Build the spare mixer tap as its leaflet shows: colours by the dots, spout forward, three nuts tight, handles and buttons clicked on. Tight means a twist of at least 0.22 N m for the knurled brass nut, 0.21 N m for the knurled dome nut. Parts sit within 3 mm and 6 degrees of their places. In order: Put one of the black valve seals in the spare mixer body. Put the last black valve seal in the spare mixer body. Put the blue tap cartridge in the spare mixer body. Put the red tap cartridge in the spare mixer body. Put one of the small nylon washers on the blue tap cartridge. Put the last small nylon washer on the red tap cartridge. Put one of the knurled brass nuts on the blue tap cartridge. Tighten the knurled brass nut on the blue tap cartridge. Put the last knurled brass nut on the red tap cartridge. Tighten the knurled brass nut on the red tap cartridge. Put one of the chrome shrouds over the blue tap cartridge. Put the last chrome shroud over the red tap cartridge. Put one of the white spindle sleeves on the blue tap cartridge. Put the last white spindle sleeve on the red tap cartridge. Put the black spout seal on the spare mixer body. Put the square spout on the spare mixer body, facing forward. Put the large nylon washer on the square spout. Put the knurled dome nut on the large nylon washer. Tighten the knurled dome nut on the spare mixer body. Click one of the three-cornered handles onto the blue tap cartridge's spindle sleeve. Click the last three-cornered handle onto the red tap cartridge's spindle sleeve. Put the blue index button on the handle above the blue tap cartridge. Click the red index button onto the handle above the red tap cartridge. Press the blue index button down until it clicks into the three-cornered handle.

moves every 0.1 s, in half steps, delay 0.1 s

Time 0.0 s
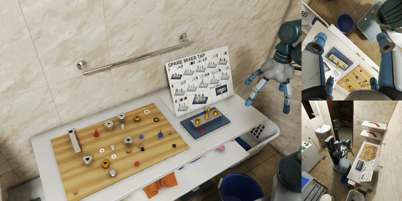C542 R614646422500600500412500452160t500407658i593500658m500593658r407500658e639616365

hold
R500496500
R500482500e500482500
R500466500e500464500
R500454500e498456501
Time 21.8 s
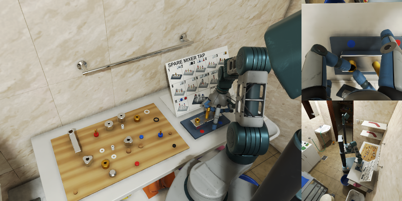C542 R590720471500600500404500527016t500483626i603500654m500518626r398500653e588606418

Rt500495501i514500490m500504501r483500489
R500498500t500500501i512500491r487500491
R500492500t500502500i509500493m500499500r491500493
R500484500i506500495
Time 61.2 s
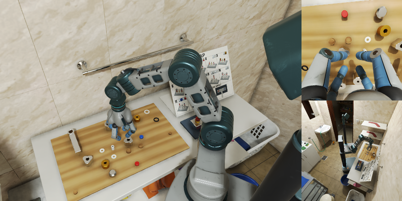C542 R467706422501600500407501536038t500472657i528500657m500529657r472500657e529605405

R408512468
R424518474501502502500
R440522479
R463524487
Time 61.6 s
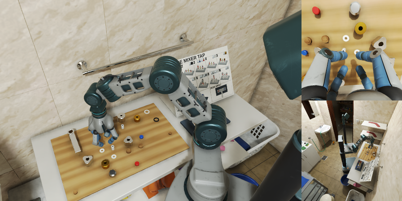C542 R449709416501600500407501537038t500472657i528500657m500529657r472500657e514611404

R481526494
R494516499
hold
hold
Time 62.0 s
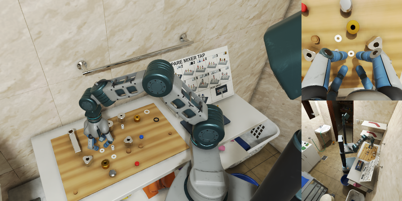C542 R445714415500600500407500537038t500472657i528500657m500529657r472500657e508614404

R502508499t500504500i495500500m500496500r504500500
R502518499
R502522499t500505500m500496500
R502522499t500504500i496500500m500496500r504500500
R502522499t500503500m500496500r504500500
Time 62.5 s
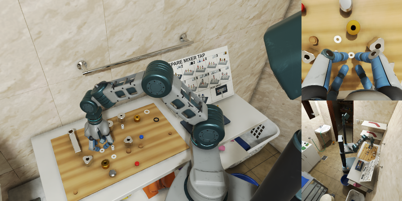C542 R446717415500600500407500537031t500476657i524500657m500525657r475500657e507615404

R502524499t500503499i495500498m500496498r504500499
R500524500t500509496i485500493m500486494r514500494
R500524500t500502499i496500499m500496499r503500499
R501520502t500505497i492500496m500491496r508500496
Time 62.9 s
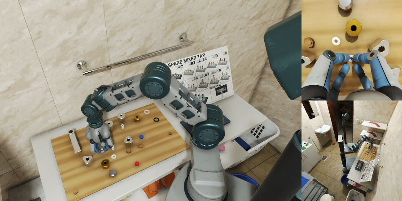C542 R446722415500600500407500537018t500481656i517500655m500519655r481500655e506617404

R500514500t500495503i508500504m500506504r494500504
R500508500
hold
Rt500498501m500503501r497500501
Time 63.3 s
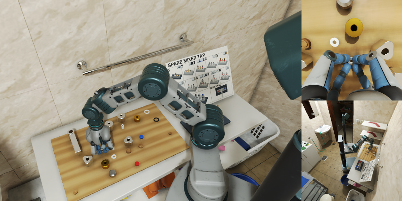C542 R446725415500600500407500537018t500481657i517500656m500518656r482500656e504618405

Rt500498501
R503502500m500502500r498500500
R509502499t500498501i502500501r498500501e507504500
R518500497t500497501e516502498
R523500498
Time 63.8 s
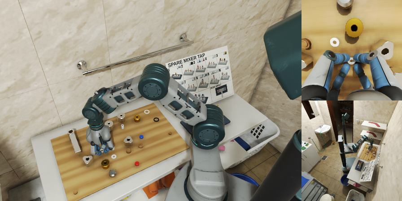C542 R446725415500600500407500537022t500480657i520500657m500521657r479500657e505618404

R519502499i502500500
hold
R500498500t500499500r500500499
R498492501i499500500
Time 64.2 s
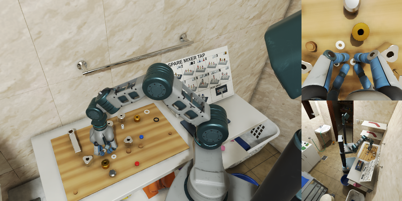C542 R450725414500600501407500537024t500479658i522500658m500521657r479500658e508618404

R498482501i499500500
R500470500t500501500
R500460500
R500456500r500500501
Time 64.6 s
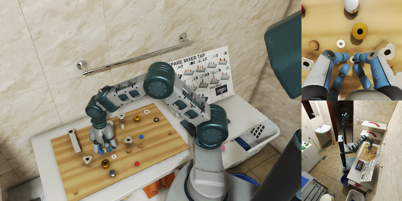C542 R450721414500600500407500537024t500478658i521500658m500521657r479500657e509616404

R500460500
R500476500
hold
hold
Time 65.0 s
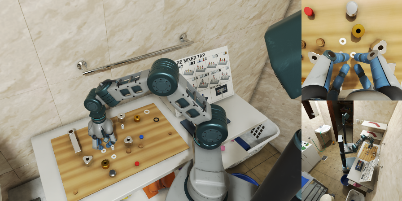C542 R450713414500600500407499537024t500479658i521500658m500521657r479500658e512613404

hold
Rt500497501i505500502m500503502r495500502
Rt500479506i523500506m500521506r474500507
Rt500454506i568500501m500546506r432500501
Rt500445501i589500484m500561500r411500483
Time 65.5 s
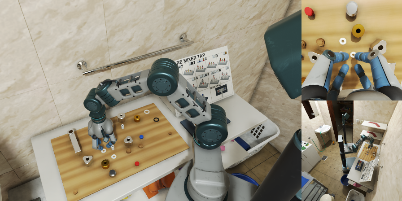C542 R450713414500600500407500537036t500472660i528500660m500527660r471500661e512613404

Rt500451494i575500476m500552494
Rt500471493m500532493r459500477
Ri518500487r482500487
Ri507500493r491500492
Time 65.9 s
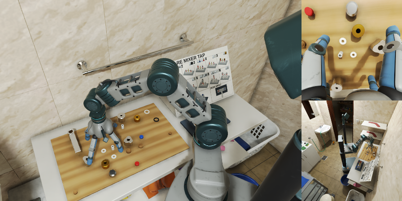C542 R450713414500600500407500537159t500410659i617500645m500588659r385500646e512613404

hold
Rt500512500m500489500r498500498
hold
Rt500511499m500489499
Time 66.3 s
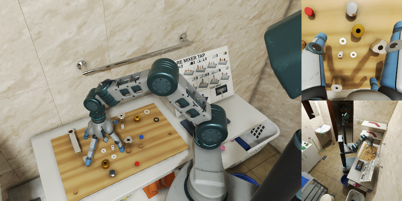C542 R450713414500600500407500537160t500410658i624500639m500591658r376500639e512613404

Rt500510499m500490499
Rt500511500m500489500
Rt500512500m500488500
Rt500512500m500488500
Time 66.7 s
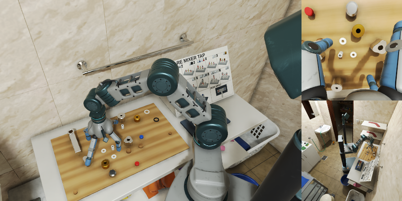C542 R450713414500600500407500537131t500426657i624500638m500576657r376500638e512613404

Rt500512500m500489500
Rt500512500m500488500
Rt500512500m500488500
Rt500512500m500488500
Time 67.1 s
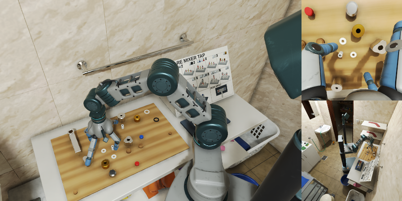C542 R450713414500600500407500537102t500441657i624500638m500562658r376500638e512613404

Rt500512493m500488500
Rt500512483m500488492
Rt500513473m500488483
Rt500512478m500487472
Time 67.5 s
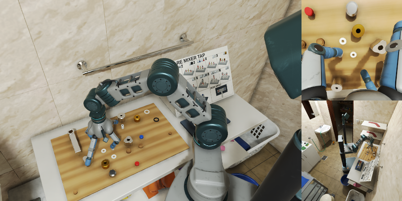C542 R450713414500600500407500537070t500458650i624500638m500547656r376500638e512613404

Rt500511487m500488477
Rt500503496m500489485
Rt500502499m500496497
Rt500506497i499500501m500495495r501500501
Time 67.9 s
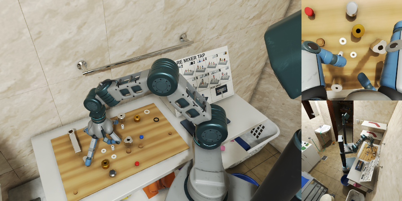C542 R450713414500600500407500537041t500472628i624500638m500531629r376500638e512613404

Rt500503500i500500499m500496499r500500499
Rt500503498i499500501m500492495r501500501
Rt500499501i501500499m500500501r499500499
Rm500501501
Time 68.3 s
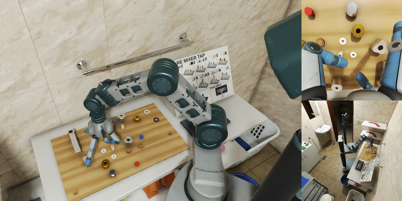C542 R450713414500600500407500537031t500475626i623500639m500525626r377500639e512613404

Rm500502502
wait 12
R506504495500498500500
R519512486500494500500
R534520475500492500500
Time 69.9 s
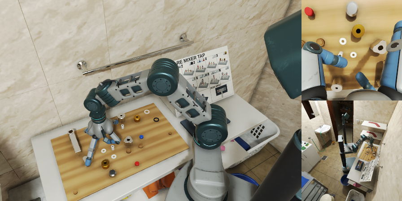C542 R450714414500600500407500536033t500474627i624500638m500526627r376500638e512613403

R542526469499488498500
R539524472500488500500
R532520479500492500500
R522512486500494500500
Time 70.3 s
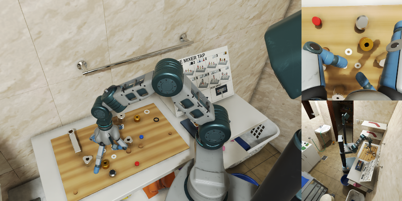C542 R458719408500600500404500529033t500474627i624500638m500526627r376500638e516611401

hold
hold
hold
R502512499
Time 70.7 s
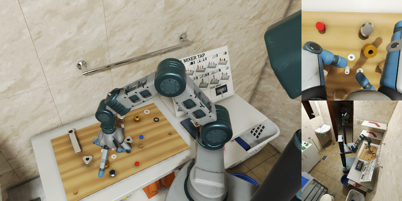C542 R461720407500600501404500527033t500474627i624500638m500526627r376500638e517611400

R503524498
R504528499
R504528499
R504530499
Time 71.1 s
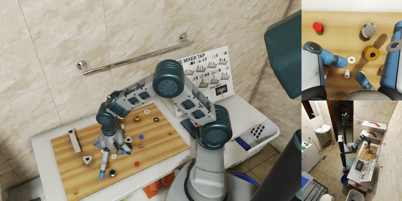C542 R461724407500600500404500527033t500474627i624500638m500526627r376500638e516612400

R502532499e490520500
R499532498
R500532500
R501528502
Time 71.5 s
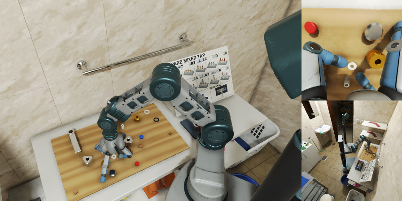C542 R461731406500600500404500527033t500474627i625500637m500526627r375500637e513616400

R501526502i497500503
Ri495500505r507500506
R503520500r508500508
Rr507500507
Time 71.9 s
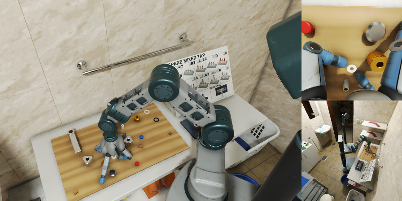C542 R461732406499600500404499527033t500474627i631500630m500526627r369500631e512616401

Ri492500509r510500510
Rt500504501i490500511m500495501r509500509
Ri491500509r507500508
Rt500504500i492500508m500495500r507500507
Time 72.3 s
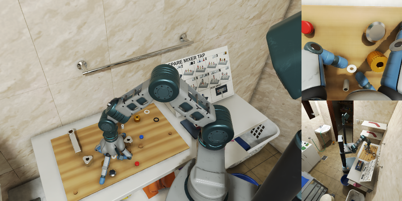C542 R461732406499600500404499527028t500477627i631500631m500524627r369500631e512616400

Rt500505500m500495500
Rt500505500m500495500
Rt500505500m500495500
Rt500505500m500495500
